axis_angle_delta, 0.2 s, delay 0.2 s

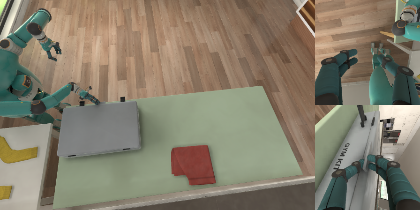R 613 -11 121, 87 -40 -28, 25 -12 96, 3, tips 0 -12 145, 12 7 146, -12 9 146. L 336 232 362, 0 1 -100, 0 -100 -1, 47, tips 0 33 146, 12 -32 147, -12 -32 147. Base. Camera 1138 -510 1269, -3 41 -91, 100 9 0

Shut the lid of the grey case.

right position: 0.0 0.1 0.1; rotation: 0.59 0.80 0.00 0.5; gripper: 0.0; thumb: 0.0 1.9 -1.1; index: 0.0 -0.6 -0.2; middle: 0.0 -1.3 -0.5
left position: 0.0 0.1 0.0; gripper: 4.7; thumb: 0.0 0.0 0.0; index: 0.0 0.0 0.0; middle: 0.0 0.0 0.0
base: 0.0 0.0 0.0
